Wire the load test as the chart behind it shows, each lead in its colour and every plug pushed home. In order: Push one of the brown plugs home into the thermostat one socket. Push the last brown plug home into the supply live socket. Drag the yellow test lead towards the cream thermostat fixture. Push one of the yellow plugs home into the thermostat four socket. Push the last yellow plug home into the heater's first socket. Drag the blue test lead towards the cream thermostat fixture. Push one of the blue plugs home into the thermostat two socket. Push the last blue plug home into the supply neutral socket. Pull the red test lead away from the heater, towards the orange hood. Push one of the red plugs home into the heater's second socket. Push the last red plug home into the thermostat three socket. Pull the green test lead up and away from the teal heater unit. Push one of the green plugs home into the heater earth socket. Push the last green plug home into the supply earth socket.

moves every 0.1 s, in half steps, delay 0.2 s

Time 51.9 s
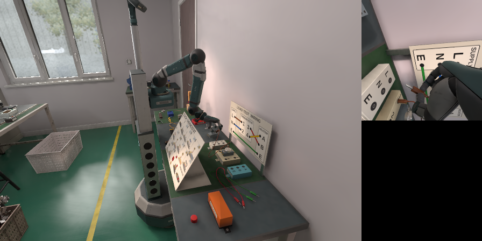C523 R558640511527570434596481519000t518537606i519557607m506545563e524516532

R536530496490492502500i500497498
R534528496
R530526497500498500500
R525522500
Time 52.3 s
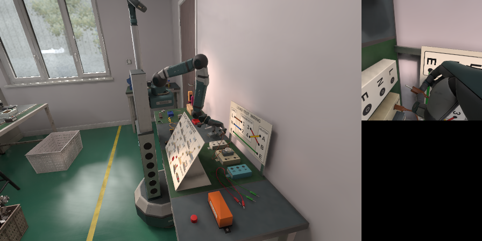C523 R566645509531562428594489531000t518536606i518558608m506545563e528524533

R515514501
R504504501500500500500
R500500502
hold
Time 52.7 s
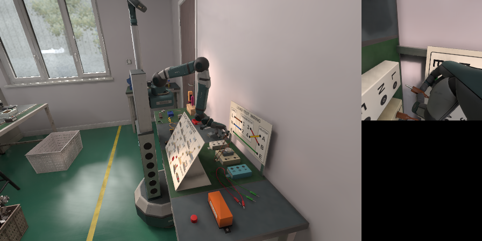C523 R571649508532562428594488531000t518536606i518558607m506545563e530529533

hold
R503510495496498501500
R506522490494498501500
R504524493494498499500
R503520497
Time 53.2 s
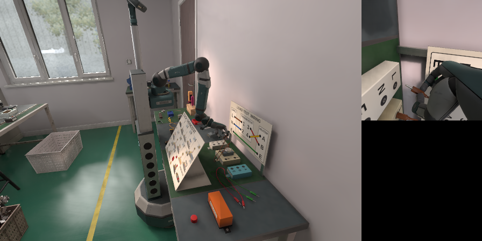C523 R571650508532561428594489532000t518536606i518558607m506545563e530530533

R502514500
R500508500
R500506500
R500506500
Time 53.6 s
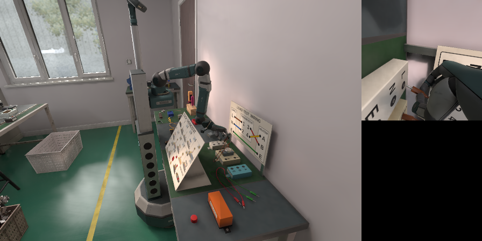C523 R572654507533559426594490533000t518536606i518558607m506545563e532535532

R498506500
R498504500
hold
R500502502
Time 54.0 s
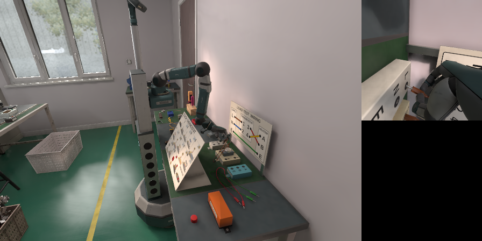C523 R572656507533559426594490533000t518536606i518558607m506545563e532536532

hold
Rt501505498i501495498
Rt501506497i501494497
R499500502t501507497i501493497
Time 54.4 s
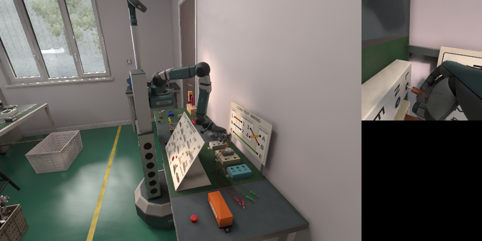C523 R572656507533559426594489533000t517536606i518558607m506545563e532536532

R497498505t501508496i501492496
R496498507t502509496i502491496
R496498507500498500500t502510495
R496500509
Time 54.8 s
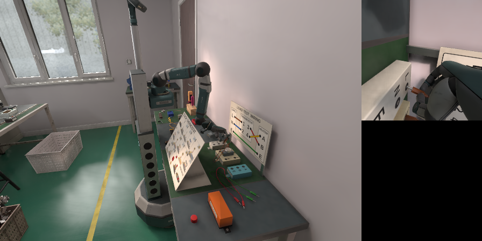C523 R571656508533559426594490533000t517537606i518557607m506545563e532536532

R496500509
R496500509500498500500
R496500509
R497504505504502501500
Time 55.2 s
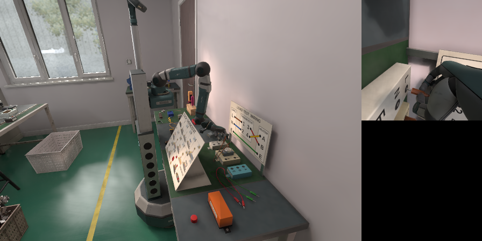C523 R571655509534559427593489534000t517537607i519557608m506545563e532536533

R499506502511504504500
R500508500516506507500
R500506500518508506500
R500506498520510506500
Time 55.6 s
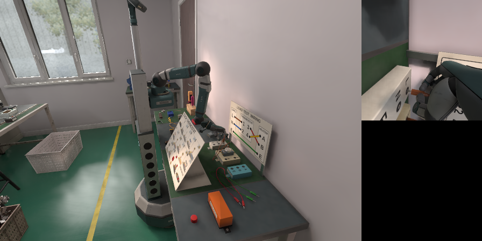C523 R570656511533562428594489533000t517537606i519557608m506545563e532535533

R500506500518510506500
R500504500511506504500
R500504500
Ri501490494
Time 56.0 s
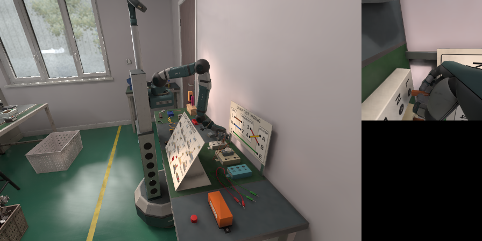C523 R570657511526572435596489526000t516537606i519557608m506545563e531531533

hold
Rt503512493i502488493
R500508500t503515491i503486491
R498512500t503516491
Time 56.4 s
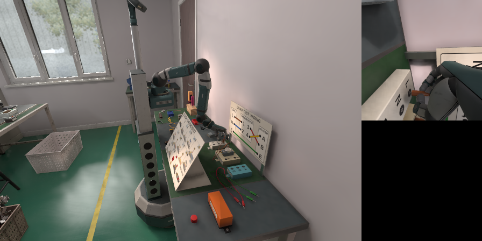C523 R570657511525573436596489525000t516536606i518557608m506545563e531531533

R498514499i503485491
R497516497500502502500
R497516497
R499516496
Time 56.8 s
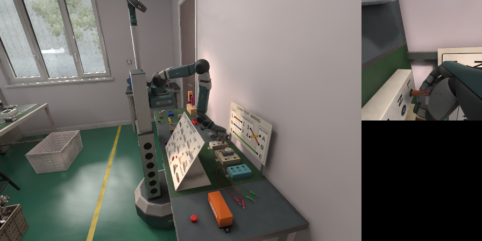C523 R570658511525573436596489525000t515537606i518557608m506545562e531532533

R501514496
R503516495
R503516497
R502514500
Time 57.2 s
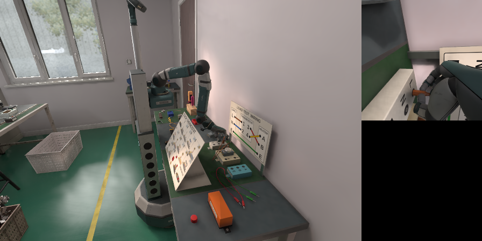C523 R570659511525573437596489524000t515537605i518557608m506545562e531533533

R502514500500500502500
R500514500
R500514498
hold
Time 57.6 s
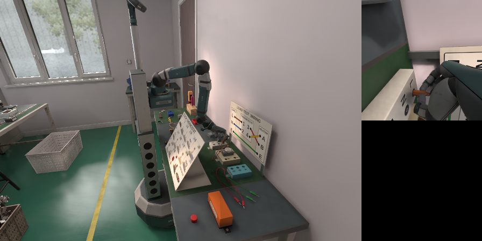C523 R570659511524574437596489524000t515537605i518557608m506545562e532533533

hold
R502504500
R502496501
R502494501
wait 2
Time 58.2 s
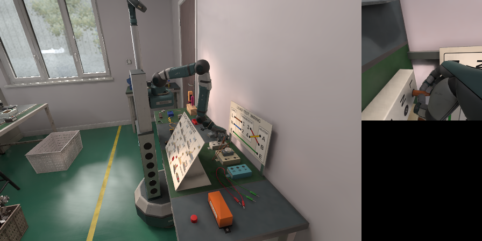C523 R570659511524574437596490524000t515537606i518557608m506545562e531532533

hold
hold
hold
hold
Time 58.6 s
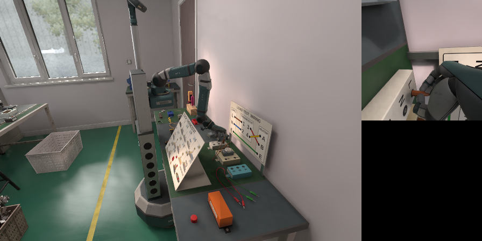C523 R570659511524574437596490525000t516537607i518557608m506545562e531532533

Rt503510494i502492494m500499503
Rt502499498i500502498m500499506
Rt501492500i499509499m500499510
Rt501491501i499510500m500501508
Rt501491501i499509501m500500509
R501500498500500500500t500496500i499503500
Rt500499500m500500506
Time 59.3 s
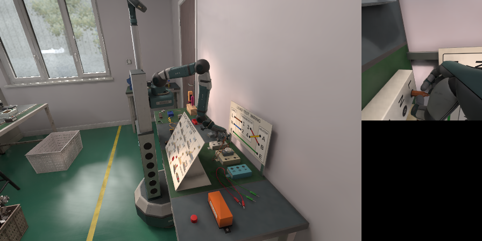C523 R570659511524574437596489525008t517531606i518564607m506544571e531532533

Rt500501500i500499500
hold
R501502498m499501502
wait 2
R501486506500498500500m500501500
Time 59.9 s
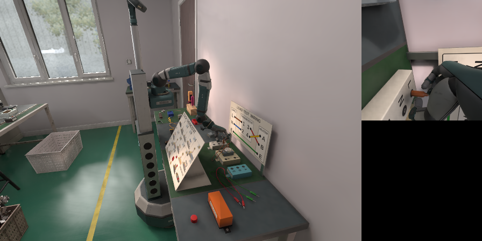C523 R570658511524574437596489525012t518527607i517566608m506543575e531532533

R499468513t500504498i501496498m500501498
R496454517500498500500t500503500i500497500m500501499
R489448523504498501500t500505498i501495498m500500498
R479446534517506504500t500500501i500500501m501500500
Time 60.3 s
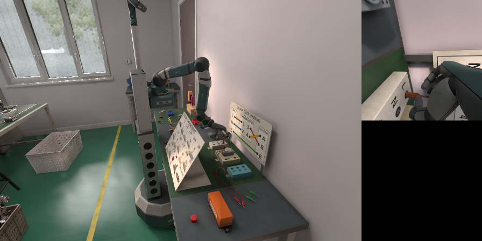C523 R570654513525574437596489526010t518529606i518565607m506544574e531529534

R467448543534516506500t500503499i500496499m500500499
R456458547549528509500t500498501i500501501m500500501
R448468551556536512500i500501501
R444474552558542513500t500498501
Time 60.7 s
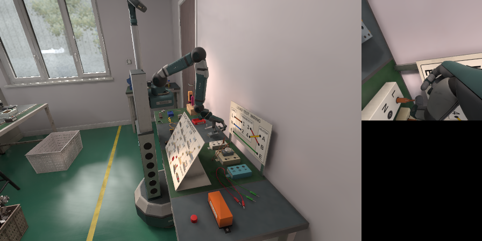C523 R564643521519584450598488517006t518532606i518562607m506544574e526514539

R445476554557548515500
R443474554555550518500
R443476554552552521500
R443480554547554524500
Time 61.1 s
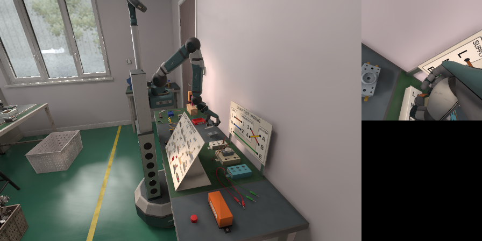C523 R551638534500599487598498481008t518530607i518564608m506544575e517500544

R443484556544554529500
R443488556539554534500
R443492556533556537500
R440500559528558541500
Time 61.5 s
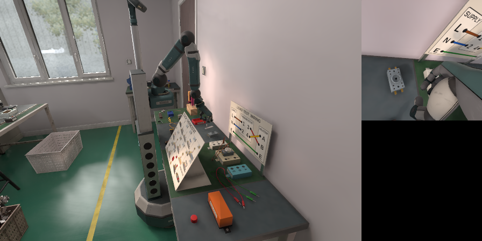C523 R538634547484596524581527448008t518530607i518564608m506544575e509490550

R436506562523558544500
R433510567515558548500
R428514570507556550500
R425518575497552548500
